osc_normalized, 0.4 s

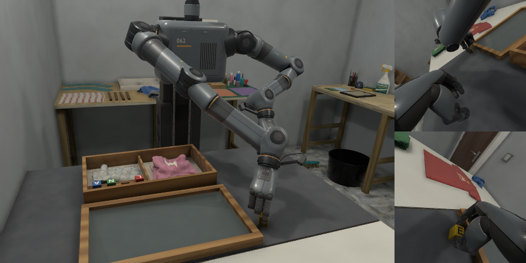R 685 17 29, 5 -6 -100, 71 -70 8, 10, tips 16 28 123, 25 64 124, 6 44 71, -13 40 62. L 407 179 76, 0 -9 -100, -100 5 0, 33, tips 17 -22 124, 26 -71 124, 6 -71 125, -15 -71 121. Base. Camera 1271 -412 541, -88 33 -36, 34 94 4

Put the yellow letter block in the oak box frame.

[-0.010, 0.001, 0.043, 0.000, 0.000, 0.000, 1.00, 0.000, 0.000, 0.000, 0.000, -0.007, 0.002, 0.000, 0.000, -0.020, 0.000, 0.000, -0.014, 0.000, 0.000, 0.000, 0.000, 0.000, 0.000, 0.32, 0.000, 0.000, 0.000, 0.000, 0.000, 0.000, 0.000, 0.000, 0.000, 0.000, 0.000, 0.000, 0.000, 0.000, 0.000]
